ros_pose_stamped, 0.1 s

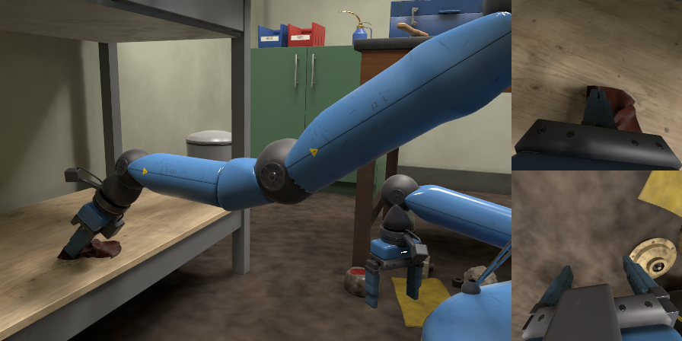R 432 90 157, 0 0 -100, 0 -100 0, 94. L 648 708 266, 37 54 -76, 83 -56 0, 2. Camera -259 665 590, 92 -35 -19, -36 -93 1
right_pose: {position: {x: 0.4318, y: 0.0896, z: 0.1567}, orientation: {x: -1.000, y: 0.000, z: 0.000, w: 0.000}}
right_gripper: {position: 0.0940}
left_pose: {position: {x: 0.6484, y: 0.7084, z: 0.2660}, orientation: {x: -0.829, y: -0.439, z: -0.307, w: 0.161}}
left_gripper: {position: 0.0018}

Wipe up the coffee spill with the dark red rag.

right_pose: {position: {x: 0.4318, y: 0.0895, z: 0.1566}, orientation: {x: -1.000, y: 0.000, z: 0.000, w: 0.000}}
left_pose: {position: {x: 0.6402, y: 0.7199, z: 0.2654}, orientation: {x: -0.824, y: -0.446, z: -0.309, w: 0.166}}
left_gripper: {position: 0.0000}
